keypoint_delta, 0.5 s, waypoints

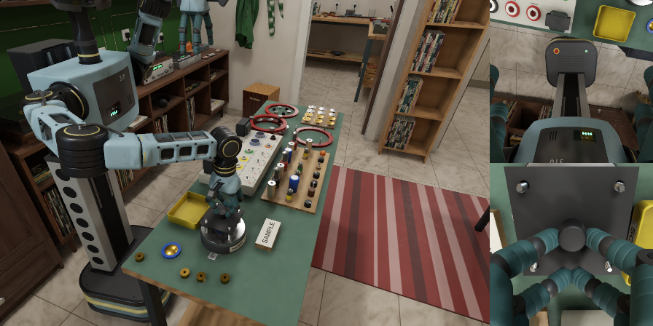R -41 571 612, 0 100 0, -94 0 35, 16, tips 19 -15 131, 19 17 131, -19 6 128, -19 -6 128. L -129 171 852, 0 100 0, -19 0 -98, 112, tips 19 66 131, 19 -66 131, -19 -66 131, -19 66 131. Base. Camera 680, 2 56 83, 100 -3 0

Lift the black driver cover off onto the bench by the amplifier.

R500477500487499506514499496t500507498i500488496m500499499r500501499 L499500500501500500501500500 B500500500
